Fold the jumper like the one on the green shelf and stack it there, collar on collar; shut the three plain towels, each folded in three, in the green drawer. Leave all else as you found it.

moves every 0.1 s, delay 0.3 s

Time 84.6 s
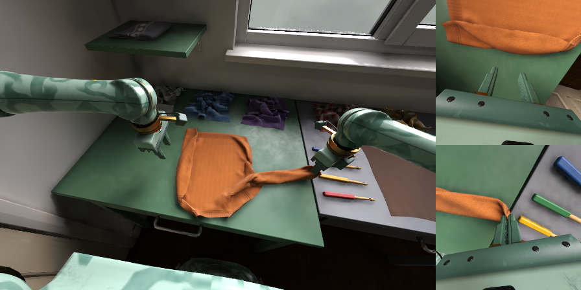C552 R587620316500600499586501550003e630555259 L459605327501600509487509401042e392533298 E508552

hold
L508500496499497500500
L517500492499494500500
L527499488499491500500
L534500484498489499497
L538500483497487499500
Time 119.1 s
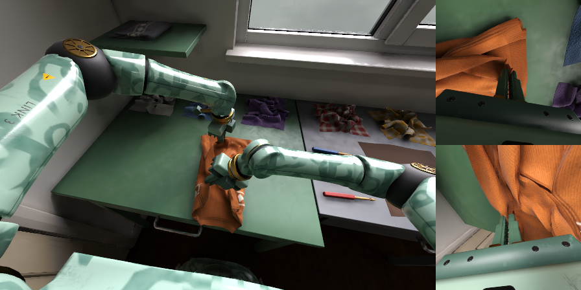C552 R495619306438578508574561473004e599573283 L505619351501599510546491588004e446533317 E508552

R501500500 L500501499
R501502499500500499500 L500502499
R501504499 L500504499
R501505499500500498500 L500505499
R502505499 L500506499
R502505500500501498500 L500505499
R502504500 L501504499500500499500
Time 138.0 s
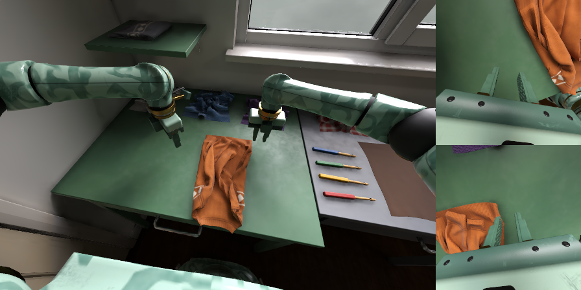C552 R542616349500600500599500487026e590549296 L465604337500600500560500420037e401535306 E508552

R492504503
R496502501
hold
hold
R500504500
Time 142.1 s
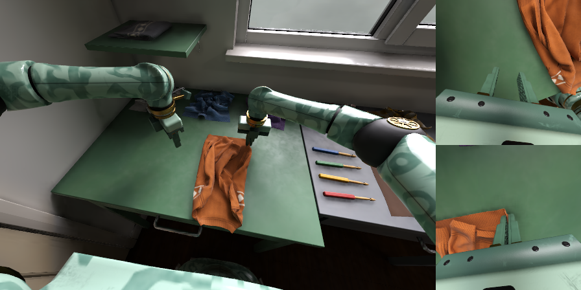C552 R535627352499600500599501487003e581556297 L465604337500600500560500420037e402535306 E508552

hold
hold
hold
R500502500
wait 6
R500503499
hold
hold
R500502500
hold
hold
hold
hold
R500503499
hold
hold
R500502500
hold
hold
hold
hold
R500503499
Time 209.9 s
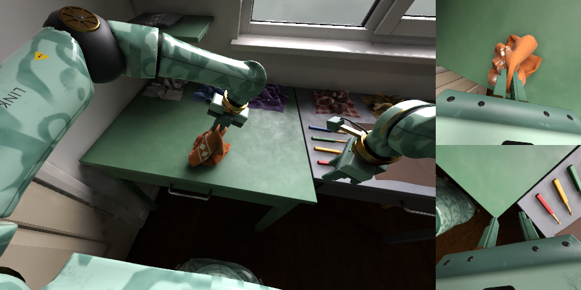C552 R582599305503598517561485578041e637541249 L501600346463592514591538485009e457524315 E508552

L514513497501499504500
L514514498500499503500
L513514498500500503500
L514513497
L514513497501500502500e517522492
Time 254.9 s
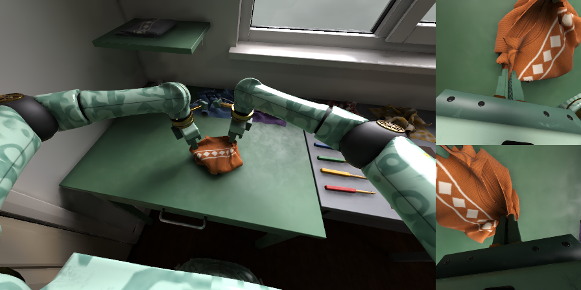C552 R516617349486599503519500598004e576558297 L480617341514599499549492413004e410552309 E508552

R505478495504499498500 L502478503506509501500
R505478494504499498500 L503478502506509501500
R505478494505499498500 L503478502506509501500
R505477494505499498500 L503477502506509501500
R506476494505499498500 L504476501506509501500
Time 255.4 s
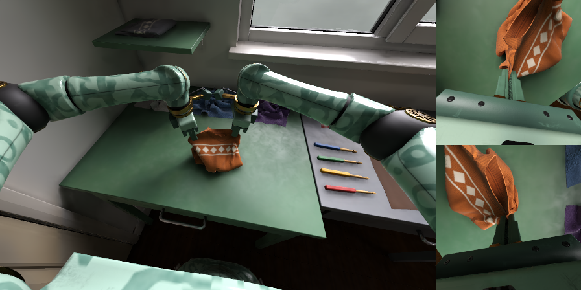C552 R519605347488599509516493598004e582552298 L481605342512599506533501406004e409546309 E508552

R505477494505500499500 L504477501506509502500
R505477495504500499500 L505476501506509502500
R505476495504499498500 L505476502506509501500
R505476496505499498500 L505476502507509501500
R505476497505499498500 L504475502507509501500
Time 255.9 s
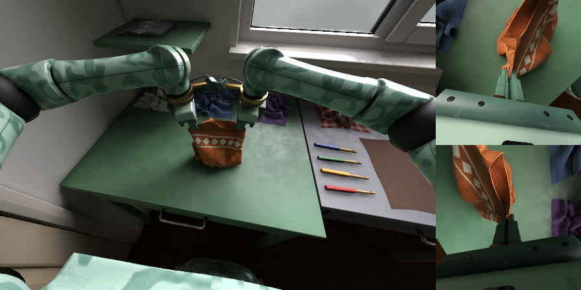C552 R521593344491598518515483597004e588544297 L483593344512598515516513402004e409540310 E508552

R505476498505499498500 L504475502506509501500
R505475499505500498500 L504475503506507501500
R504474500506500498500 L504475503507504501500
R504474501507501498500 L504474503508502501500
R504474501507501498500 L504474504508501501500
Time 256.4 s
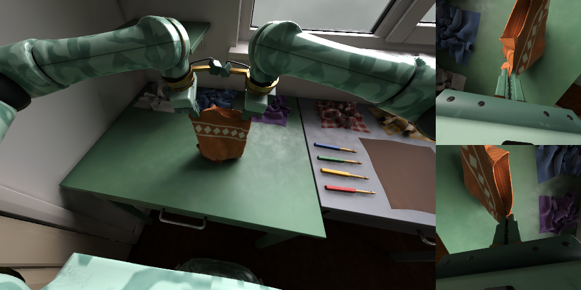C552 R524580343493596527512474596004e592536296 L486580345513596524500524403004e410534310 E508552

R505473502507501498500 L503473505508501501500
R505473503508500498500 L503473506508501500500
R504473503508500498500 L504472506508501500500
R504472504507501498500 L504472506508502501500
R504472504507501498500 L504472506508502501500
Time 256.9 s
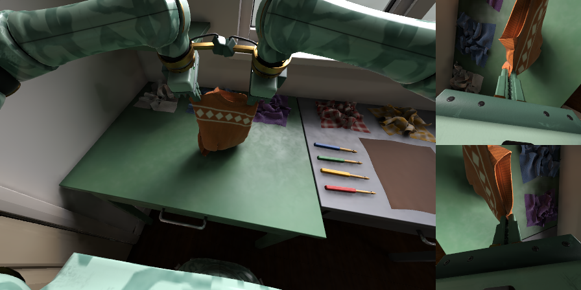C552 R527566344497592539512462592004e594527294 L488566348513592537495538407004e412527310 E508552

R504472505508501498500 L504472506508501500500
R504471505508501499500 L504471507508501500500
R504471506507501499500 L503471507508501501500
R504470507508500498500 L504470507508501501500
R504471507508500498500 L504470507508501500500
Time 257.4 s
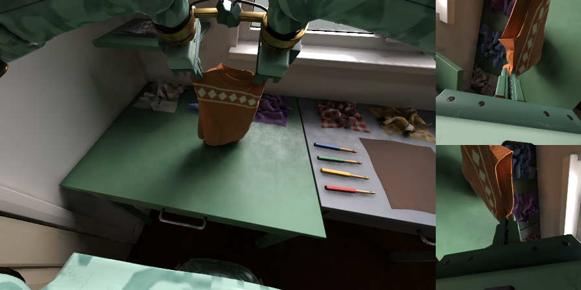C552 R529552347500586551512449585004e595519292 L490551352514586549493551414004e414520310 E508552

R504471507508501498500 L504471507508501500500
R503476506506501498500 L503476506507501500500
R502482505504501499500 L502483504505501501500
R501490503 L501491502
hold
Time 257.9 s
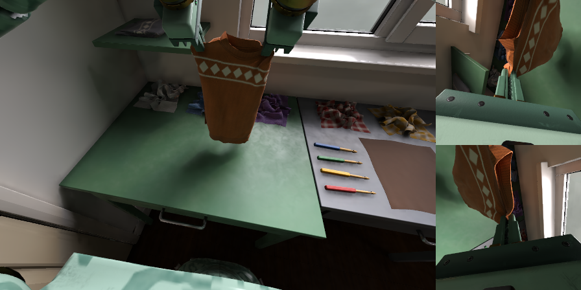C552 R531536351503578562511438577004e594512290 L492536356514578561491562422004e416514309 E508552

R501499499501500499500 L500499499
hold
hold
R500500499
E499496
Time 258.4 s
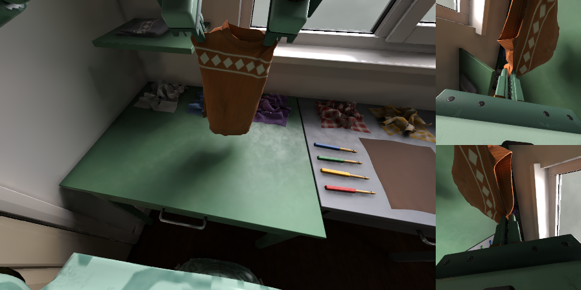C552 R531533352504576564511436576004e594510290 L493533357514577563490564424004e418512309 E508552

E492482
E483465
E478457
E483467
hold
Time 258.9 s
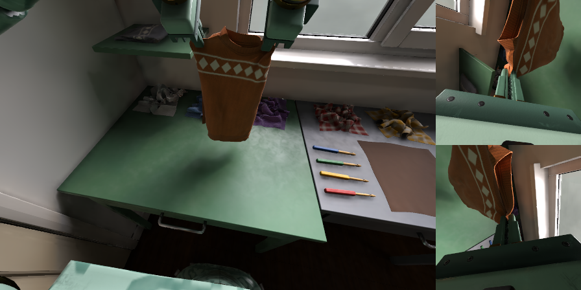C548 R528534352502576565509436576004e592511291 L490534356512576563492564424004e416513306 E506549

hold
hold
hold
hold
hold
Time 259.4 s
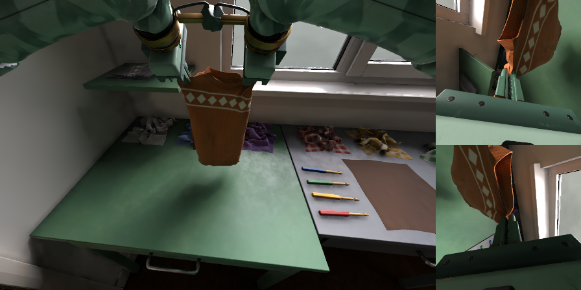C542 R521536352499576565505436576004e589513295 L482536354509577564496564423004e412515299 E503542

hold
hold
hold
hold
hold
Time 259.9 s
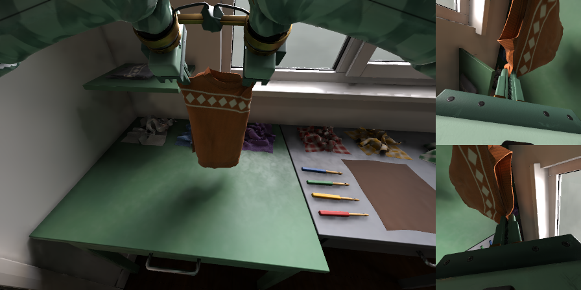C542 R521536352498576565505436576004e589513295 L482536353508577564496564423004e412515299 E503542

hold
hold
hold
hold
hold
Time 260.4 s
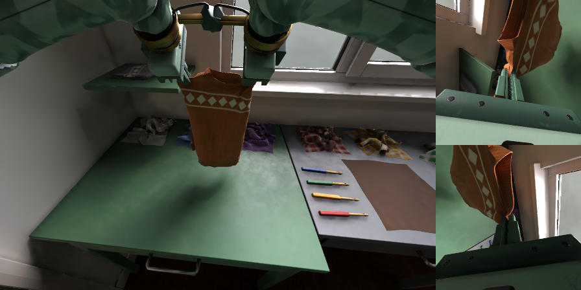C542 R521536352498576565505436576004e589513295 L482536353508577564496564423004e412515299 E503542

hold
hold
hold
hold
hold
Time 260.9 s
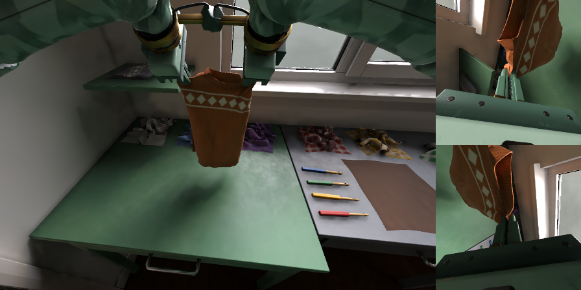C542 R521536352498576565505436576004e589513295 L482536353508577564496564423004e412515299 E503542

hold
R500500504 L499502504
R500501509 L500504509
R500504513 L500508514500499499500
R501505514500500501500 L500510515
R501506511 L500512511
R500508507 L501512507
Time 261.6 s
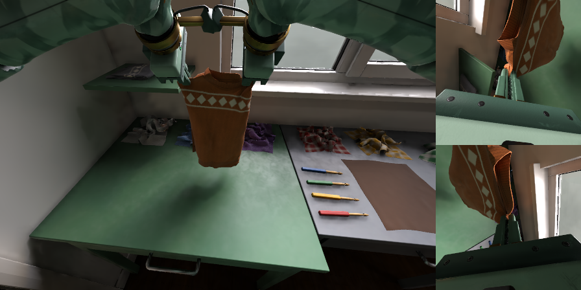C542 R521536354499576564505436576004e588514296 L482537356508577564496564423004e412516300 E503542

R500510501500500500500 L500513501
R500512496499500500500 L499514496500500500500
R500513492499500500500 L499515492499500500500
R499515489498500500500 L500515489498500500500
R500515487498500500500 L499514487497500500500
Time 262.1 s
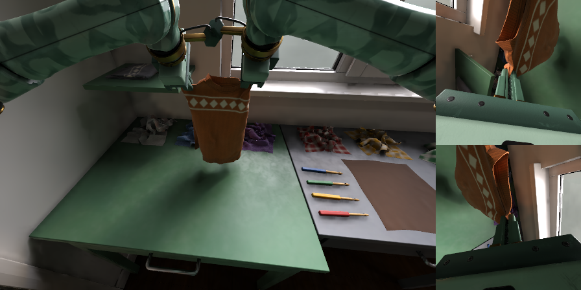C542 R521541359498577564505436577004e587518297 L482544361509577564497564423004e413521301 E503542

R500515487497500500500 L499514487497500500500
R499514486497500500500 L499513486497501500500
R499512485497500500500 L499512486497501501500
R499511485496500500500 L499511485497500501500
R500511485496500500500 L499511485496500500500
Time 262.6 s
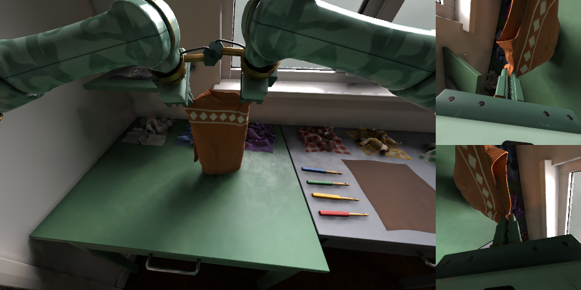C542 R521549353497579561505439579004e590521297 L482552355509579561498561421004e410524301 E503542

R499511485497500500500 L499511484496500500500
R499511485497499500500 L499512484496500500500
R499512484496499500500 L499511485497500501500
R499512484496500500500 L499512485496500501500
R499512485496500500500 L499512485496500500500
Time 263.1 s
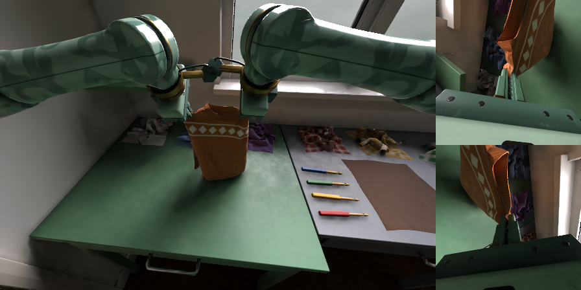C542 R520556345497583556505444583004e591521297 L482559347509583556497556417004e408525300 E503542

R499512486496500500500 L499512485496501500500
R500512486496500500500 L499512486497501500500
R500512485497500500500 L499513486497500501500
R499512485497500500500 L499512486496500501500
R499512486496500500500 L500512486496500500500
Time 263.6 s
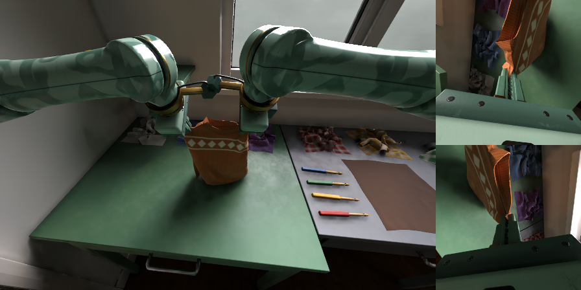C542 R520562338496586550505450586004e593523297 L481565340509586550496551414004e406526299 E503542

R499513486496499500500 L499512485496500500500
R499513486496499500500 L499513486496500501500
R499512486496500500500 L499512486497501501500
R499512486496500500500 L499512486497501500500
R499513485497500500500 L499513486496500500500
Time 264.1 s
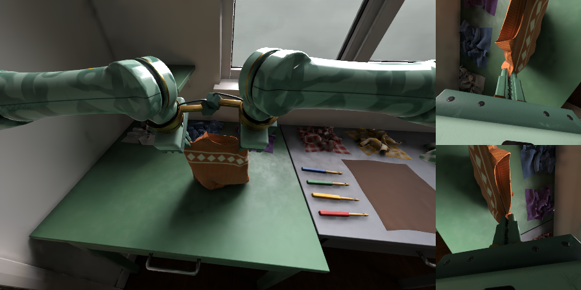C542 R519569330496589545504455589004e594524297 L481572332509589544496545411004e405528299 E503542

R500513486497500500500e502508501 L499513486496500500500
R500513486496499500500e502509501 L500513486496501500500
R499512486496500500500e502507501 L499512487497500500500
R499510488497500500500 L499510489497500501500
R499507492498500500500 L500507491
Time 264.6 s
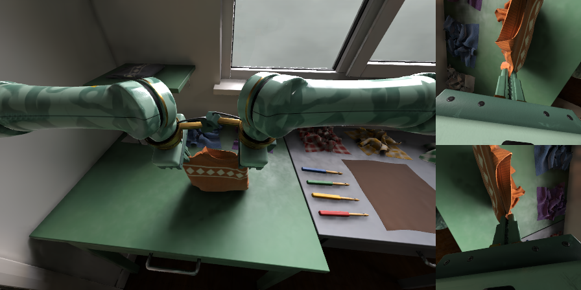C542 R519577323496592539504461592004e594527297 L481580325509592538495539408004e404530299 E503542

R500504496 L500504495
hold
hold
hold
hold
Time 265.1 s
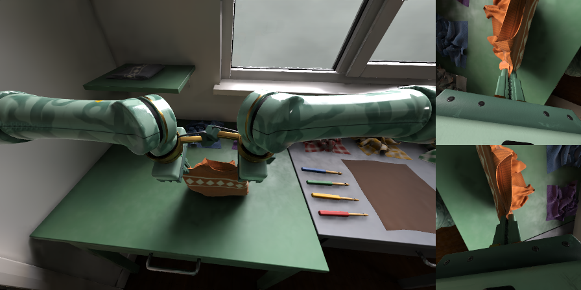C542 R519582318495594535504465594004e594530298 L480585320508593535494535407004e404532299 E503542

E500512
E500533
R500499499 E500551
E500551
hold
hold
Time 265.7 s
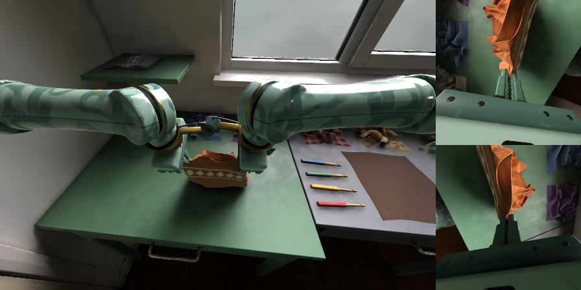C546 R519580319495594535504465594004e594529298 L480583321508593535494535407004e404531300 E503546

hold
hold
hold
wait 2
R500502496499500500500 L500501496499500500500
R500505492498500500500 L500504493498500500500
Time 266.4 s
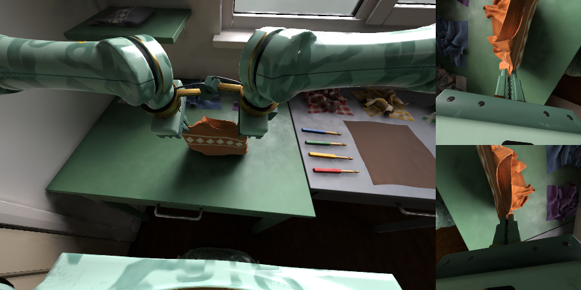C554 R519578321495594535504465594004e594526300 L480581323508593535494535407004e404529302 E503555

R500509488496499500500 L499508490497500500500
R499512485496499500500 L499510488496501500500
R499513484496500500500 L499511487495501500500
R499513483496500500500 L499511485495500500500
R499513483495500500500 L499511485496500501500
R499513484495500500500 L499512486496500501500
